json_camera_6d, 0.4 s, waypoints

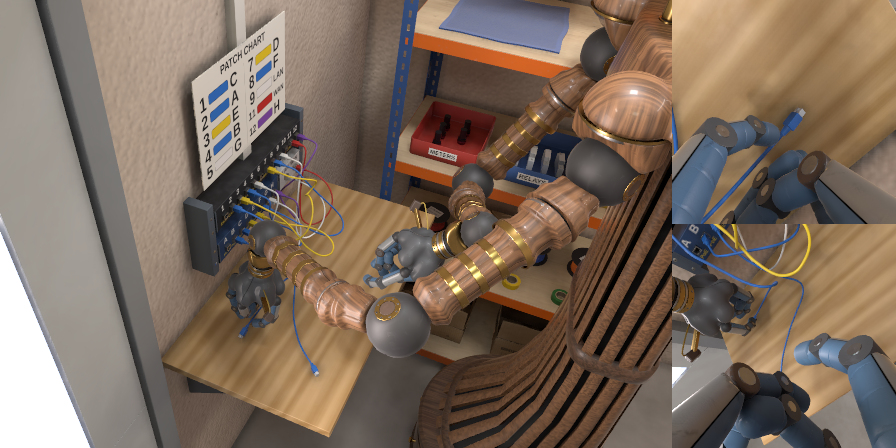R 88 107 1421, -73 33 60, 57 76 29, 0, tips 0 17 153, 27 0 179, 0 -24 111, -27 0 179. L -215 231 1528, -23 71 67, -44 53 -72, 0, tips 0 -33 116, 20 0 179, -1 8 148, -20 0 179. Base. Camera 1254, 5 -75 -66
{"right": {"position": [0.088, 0.107, 1.421], "rotation": [0.361, -0.555, 0.749, 0.575, 0.765, 0.290], "gripper": 0.000, "thumb": [0.000, 0.017, 0.153], "index": [0.027, 0.000, 0.179], "middle": [0.000, -0.024, 0.111], "ring": [-0.027, 0.000, 0.179]}, "left": {"position": [-0.215, 0.231, 1.528], "rotation": [0.866, 0.463, -0.188, -0.442, 0.535, -0.720], "gripper": 0.000, "thumb": [0.000, -0.033, 0.116], "index": [0.020, 0.000, 0.179], "middle": [-0.001, 0.008, 0.148], "ring": [-0.020, 0.000, 0.179]}, "base": [0.000, 0.000, 0.000]}

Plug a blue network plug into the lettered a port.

{"right": {"position": [0.088, 0.107, 1.421], "rotation": [0.360, -0.555, 0.750, 0.575, 0.765, 0.291], "gripper": 0.000, "thumb": [0.000, 0.022, 0.147], "index": [0.027, 0.000, 0.179], "middle": [0.000, -0.026, 0.113], "ring": [-0.028, 0.000, 0.179]}, "left": {"position": [-0.216, 0.233, 1.532], "rotation": [0.865, 0.467, -0.185, -0.442, 0.534, -0.721], "gripper": 0.000, "thumb": [0.000, -0.034, 0.119], "index": [0.021, 0.001, 0.179], "middle": [0.000, 0.017, 0.140], "ring": [-0.020, 0.001, 0.179]}, "base": [0.000, 0.000, 0.000]}
